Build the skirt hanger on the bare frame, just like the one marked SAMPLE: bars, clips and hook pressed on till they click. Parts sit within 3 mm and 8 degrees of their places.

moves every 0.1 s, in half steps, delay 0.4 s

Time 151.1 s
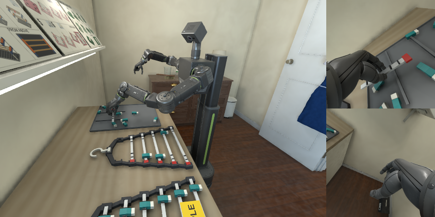C525 R445575609500600500400500507036t513506605i512572606m505536562r492534556l482533550e526549654 L424614471497600505592501538009t512472605i520451606m506450605r492466553l482467548e509575433

L606514518495444493500e465374579
L581528513497456494500e471424575
L554538508497470496500e476462562
L529534504e483486545
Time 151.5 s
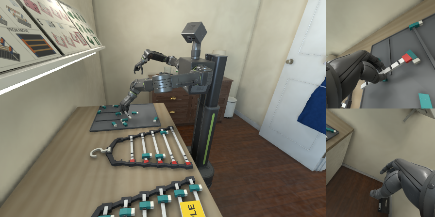C525 R445574609500600500400500507036t513506605i512572606m505536562r492534556l482533550e526549654 L443614480498600503575499566009t512472605i520451606m506450605r492466553l482467548e503549432

L513524500499494497500e489492530
Le494492520
hold
L503500499e498494508
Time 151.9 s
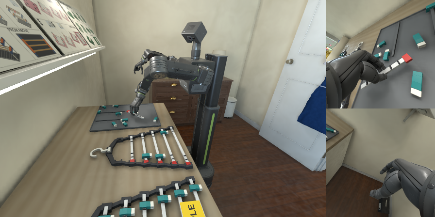C525 R445575609500600500400500507036t513506605i512572606m505536562r492534556l482533550e526549654 L457619482499600501556499583009t512472605i520451606m506450605r492466553l482467548e498532444

Le498494508
hold
hold
hold
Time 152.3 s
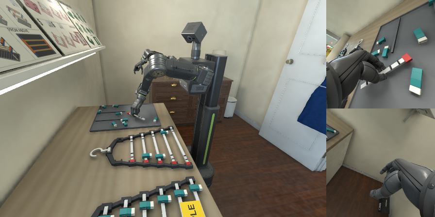C525 R445575609500600500400500507036t513506605i512572606m505536562r492534556l482533550e526549654 L457622482500600501555499583009t512472605i520451606m506450605r492466553l482467548e497531448

L503504499501496503500
L503512499499490506500
L503516499498488508500
L503518499498488508500
L503514499499492506500
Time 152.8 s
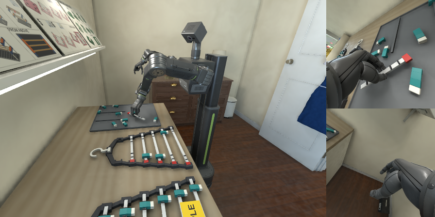C525 R445575609500600500400500507036t513506605i512572606m505536562r492534556l482533550e526549654 L457622482501600501555499583009t512472605i520451606m506450605r492466553l482467548e496530449

L503510499t501496499i500502499
L504506497500498500500t500499500i500501500m500501500
Lt500501500i500499500m500499500
Lt500501500i500499500m500498500
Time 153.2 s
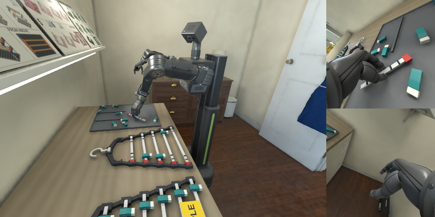C525 R445575609500600500400500507036t513506605i512572606m505536562r492534556l482533550e526549654 L457624482497600500550501587009t512472605i520451606m506450605r492466553l482467548e495532451

Lt500502500i500498500m500498500
Lt500503500i500497500m500497500
Lt500505500i499493500m500494500
Lm500496500r500500501l500500501
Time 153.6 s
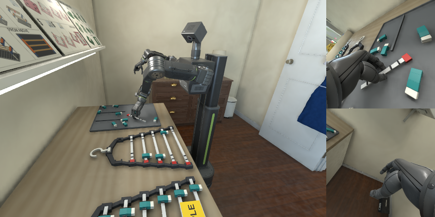C525 R445575609500600500400500507036t513506605i512572606m505536562r492534556l482533550e526549654 L457626482496600500548502588010t512473605i520450607m506449606r492466553l482467548e495534451

Li500496499r500500502
Lt501500500
Ll500500501
Lm499501500
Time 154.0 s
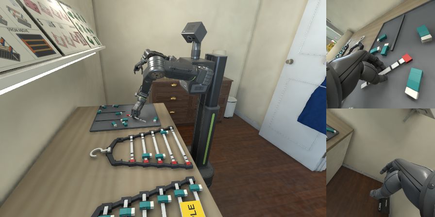C525 R445575609500600500400500507036t513506605i512572606m505536562r492534556l482533550e526549654 L457626482496600500548502588017t512476605i520447606m506446605r492466553l482467548e495534451

Li500501500l501500501
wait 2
L501492498
L501486498
L498474499502504501500
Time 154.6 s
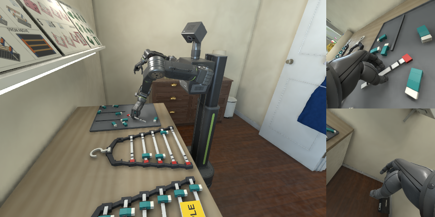C525 R445575609500600500400500507036t513506605i512572606m505536562r492534556l482533550e526549654 L457626482496600500548502588021t513477605i520444605m505444605r492466555l482467550e495534451

L493468496500510500500
L480474494500522500500
L468484492500534500500e509484487
L458494489500544500500e510486485
L454496489500550500500e511492479
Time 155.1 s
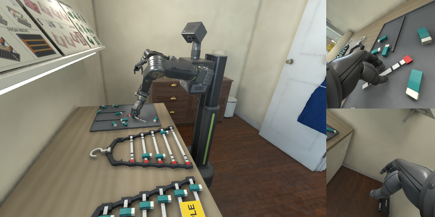C525 R445575609500600500400500507036t513506605i512572606m505536562r492534556l482533550e526549654 L457624482496600500549502587021t513477605i520444605m505444605r492466555l482467550e495532451

L455498490500554500500e514514460
L460498490500554500500e517532446
L463500489500554500500e523538440
L464500490502554501500e525544441
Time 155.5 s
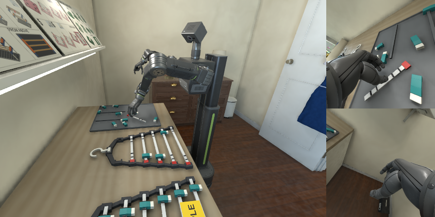C525 R445575609500600500400500507036t513506605i512572606m505536562r492534556l482533550e526549654 L452620481496600501564502577021t513477605i520444605m505444605r492466555l482467550e497529448

L468500492502556501500e525548445
L471498491502556501500e526536450
L473498490499554502500e524534459
L475498491499554502500e518528471
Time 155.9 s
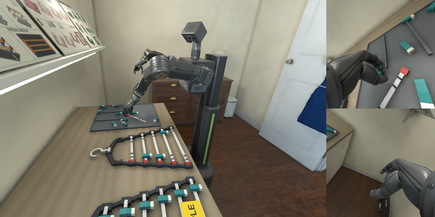C525 R445575609500600500400500507036t513506605i512572606m505536562r492534556l482533550e526549654 L444620480498600501585501552021t513477605i520444605m505444605r492466555l482467550e500532440

L479500493500554500500e512514481
L482498495502554501500e510510485
L486498497502554501500e508506489
L488498496500552500500e508512489
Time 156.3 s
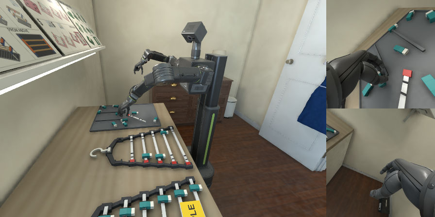C525 R445575609500600500400500507036t513506605i512572606m505536562r492534556l482533550e526549654 L438620479499600502598501521021t513477605i520444605m505444605r492466555l482467550e504539431

L493500496500548500500e507512490
L495498497500542500500e502510496
L496498498500538500500
L499498497499536502500
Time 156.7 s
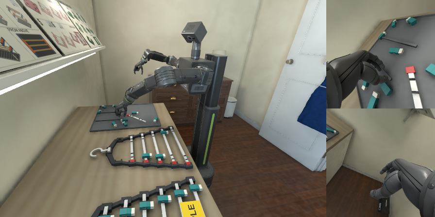C525 R445575609500600500400500507036t513506605i512572606m505536562r492534556l482533550e526549654 L434620478500600503599501487021t513477605i520444605m505444605r492466555l482467550e507541428

L501498498501540503500
L503498499501544503500
L504500500500548500500
L508500502500552500500
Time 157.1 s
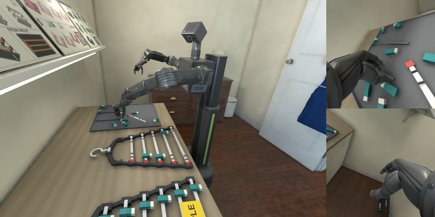C525 R445575609500600500400500507036t513506605i512572606m505536562r492534556l482533550e526549654 L433620478501600502592500461021t513477605i520444605m505444605r492466555l482467550e507542427

L512498502500554500500
L515498501500556500500
L517498502499556502500
L519500503499556502500e493526512
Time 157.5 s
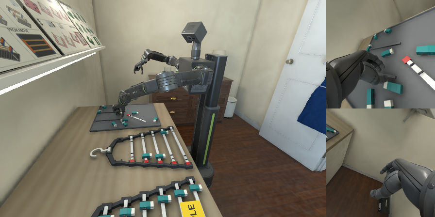C525 R445575609500600500400500507036t513506605i512572606m505536562r492534556l482533550e526549654 L433620478501600502579501439021t513477605i520444605m505444605r492466555l482467550e508547426

L522500505499554502500e490520515
L525500504500554500500e489516517
L528498506500554500500e489514517
L531498505500556500500e492512516
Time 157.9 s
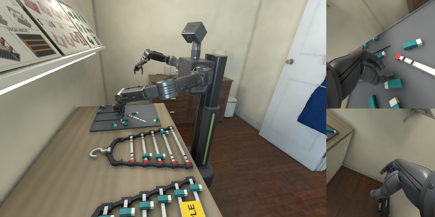C525 R445575609500600500400500507036t513506605i512572606m505536562r492534556l482533550e526549654 L435620478501600501555500416021t513477605i520444605m505444605r492466555l482467550e509555426

L536498505500556500500e489510517
L537498506500554500500e487500516
L539500507500554500500e490498515
L542500506500554500500e491498513
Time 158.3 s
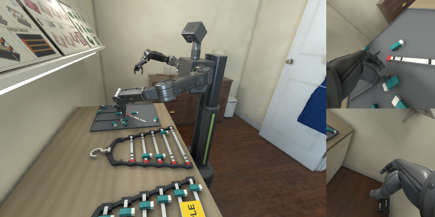C525 R445575609500600500400500507036t513506605i512572606m505536562r492534556l482533550e526549654 L439620479501600501524500403021t513477605i520444605m505444605r492466555l482467550e507558428

L545498508500554500500e492500511
L549498510500554500500e493492510
L547498509500550500500e490482511
L544500507500544500500e494478508
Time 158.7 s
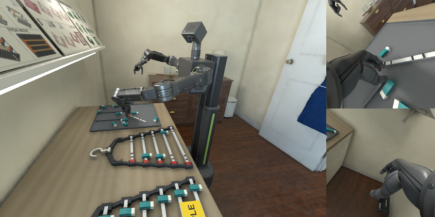C525 R445575609500600500400500507036t513506605i512572606m505536562r492534556l482533550e526549654 L445620480501600500490500400021t513477605i520444605m505444605r492466555l482467550e505558430

L534500504500530500500e492480507
L521500502500518500500e494482506
L512498499500508500500e495488504
L505498498500504500500e495500504
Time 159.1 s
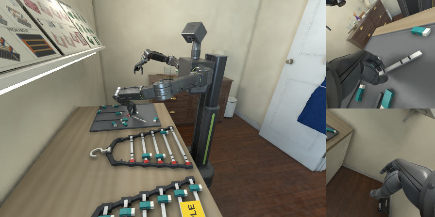C525 R445575609500600500400500507036t513506605i512572606m505536562r492534556l482533550e526549654 L453620482500600500458500409021t513477605i520444605m505444605r492466555l482467550e504557431

Le495502504
hold
hold
hold
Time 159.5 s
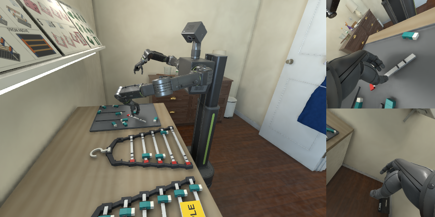C525 R445574609500600500400500507036t513506605i512572606m505536562r492534556l482533550e526549654 L457620483500600500446500416021t513477605i520444605m505444605r492466555l482467550e503553432

L504502497
L506510497
L506522497
L504530497500502500500
L503526499
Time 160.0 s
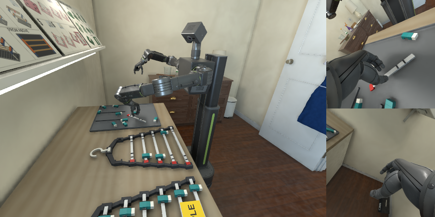C525 R445575609500600500400500507036t513506605i512572606m505536562r492534556l482533550e526549654 L457620483500600500445500416021t513477605i520444605m505444605r492466555l482467550e503553432

L501516498t500496500i500503500m500503500
L503508499t500493500i500505500m500505500
Li500505500m500505500
Lt500494500i500506500m500506500
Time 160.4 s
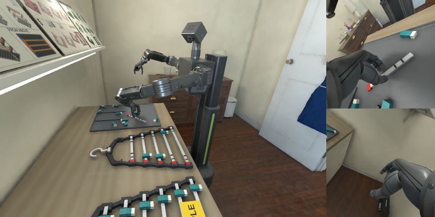C525 R445575609500600500400500507036t513506605i512572606m505536562r492534556l482533550e526549654 L458624482500600500445500417021t513477605i520444605m505444605r492466555l482467550e503555432

L503502499t500492499i500506500m500506500
Lt500491499i500506500m500506500
Lt500493498i500502499m500502499
Lr500500499l500500499
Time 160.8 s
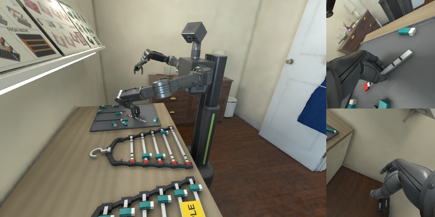C525 R445575609500600500400500507036t513506605i512572606m505536562r492534556l482533550e526549654 L457626482500600500444500417013t513474605i520448605m505448606r492466555l482467550e503556433

L503502499
L503496499r500500498l500500498
L503486499
L503464495502494501500
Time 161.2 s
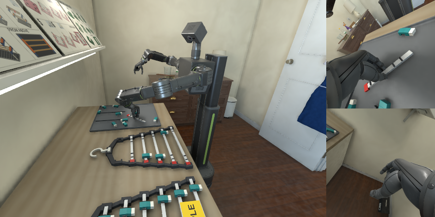C525 R445575609500600500400500507036t513506605i512572606m505536562r492534556l482533550e526549654 L457626482500600500444500417009t513473606i521452606m505452606r492466555l482467550e503556433

L501444485502488501500
L500440466500474500500
L499446445500460500500e537468452
L498464427500444500500e551472441
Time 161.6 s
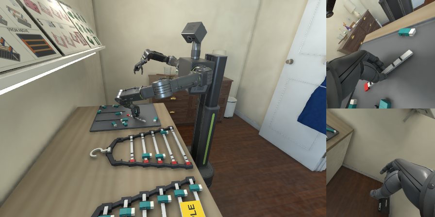C525 R445575609500600500400500507036t513506605i512572606m505536562r492534556l482533550e526549654 L457625482500600500445500417009t512472605i521451606m505451606r492466553l482467548e503556433

L497482412500432500500e563482436
L496494405500424500500e569490437
L495498402500422500500e569492442
L495498402502422501500e570494449
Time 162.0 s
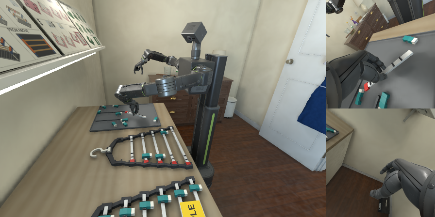C525 R445575609500600500400500507036t513506605i512572606m505536562r492534556l482533550e526549654 L457615476500600500460500408009t512472605i521451606m505451606r492466553l482467548e508551426

L495500402502422501500e570496453
L495500402500422500500e567492463
L495500402500422500500e562492467
L495498402500422500500e560488473
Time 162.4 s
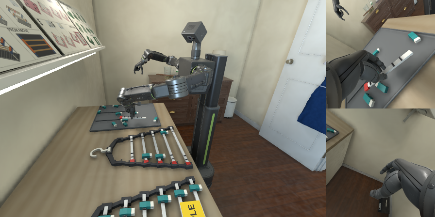C525 R445575609500600500400500507036t513506605i512572606m505536562r492534556l482533550e526549654 L456614459500600500505500400009t512472605i521451606m505451606r492466553l482467548e520548415

L497498403499424502500e552484478
L495498402499424502500
L495498402499422502500
L494498404500422500500
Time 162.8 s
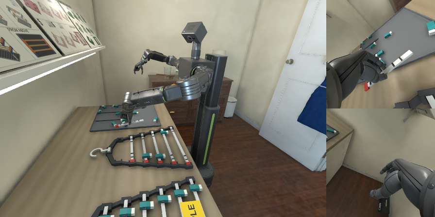C525 R445574609500600500400500507036t513506605i512572606m505536562r492534556l482533550e526549654 L454614442500600500552500414009t512472605i521451606m505451606r492466553l482467548e532547408

L496498405498422499500e530496491
L496498405498422499500e524504493
L496500405497424501500
L495502411499430502500
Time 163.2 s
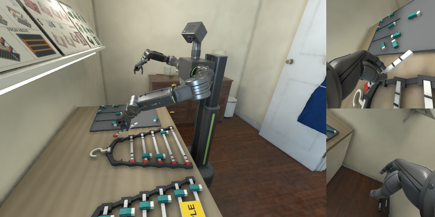C525 R445574609500600500400500507036t513506605i512572606m505536562r492534556l482533550e526549654 L453614424500600501585501448009t512472605i521451606m505451606r492466553l482467548e541545404

L494506422497438501500e500506500
L496518444497454501500
L497530462497468501500
L500528482
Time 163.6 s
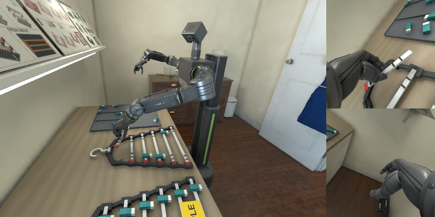C525 R445574609500600500400500507036t513506605i512572606m505536562r492534556l482533550e526549654 L452614408500600501600500492009t512472605i521451606m505451606r492466553l482467548e545545402

L502518492
L501508498498498499500
hold
hold
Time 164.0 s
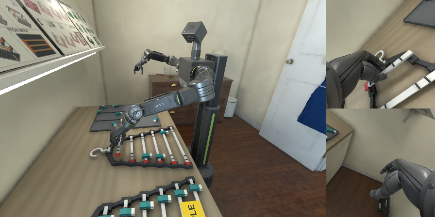C525 R445574609500600500400500507036t513506605i512572606m505536562r492534556l482533550e526549654 L451618398499600500598501520009t512472605i521451606m505451606r492466553l482467548e545546403

hold
hold
hold
hold
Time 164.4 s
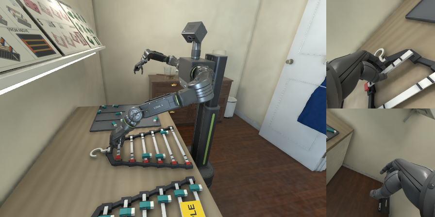C525 R445574609500600500400500507036t513506605i512572606m505536562r492534556l482533550e526549654 L451619397500600499598500521009t512472605i521451606m505451606r492466553l482467548e544547403

L503498504
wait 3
L500502500502498501500
L500504500505498503500
L500506500505498503500
L500506500505498503500
L501508498
